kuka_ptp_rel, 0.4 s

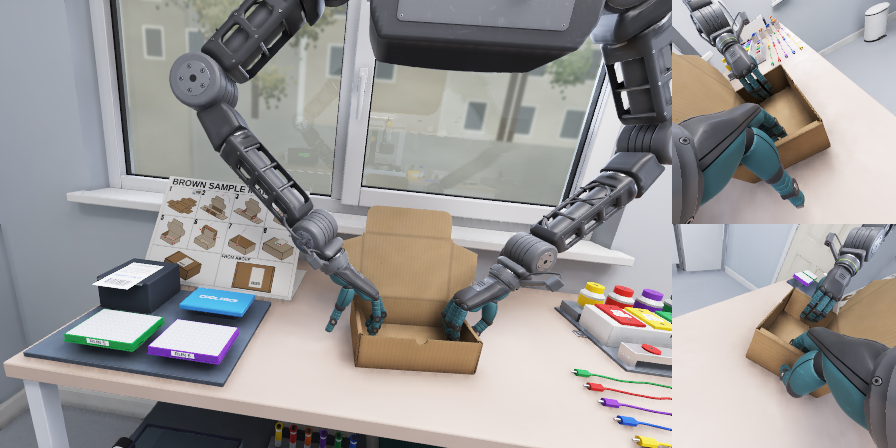R joints 16 43 -115 95 -11 -12 21, -33 -119 849, -10 -1 -99, -14 99 0, 3, tips 20 58 112, 25 76 125, 3 77 131, -15 76 123. L joints -11 48 -88 97 143 14 -140, -64 124 858, -10 0 -99, -16 99 2, 74, tips 12 8 124, 23 -80 128, 4 -80 126, -12 -78 122. Torso joints 668. Base. Camera -611 145 1230, 96 7 -27, 10 -99 9

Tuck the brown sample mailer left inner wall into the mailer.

R: GRIP(0.0)
L: GRIP(13.6)
L: SET_thumb({thumb_x 5.3, thumb_y -39.8, thumb_z -4.8})
L: SET_index({index_x 1.6, index_y 13.1, index_z -0.5})
L: SET_middle({middle_x -0.8, middle_y 6.2, middle_z 0.6})
L: SET_ring({ring_x -0.6, ring_y 1.6, ring_z -0.3})
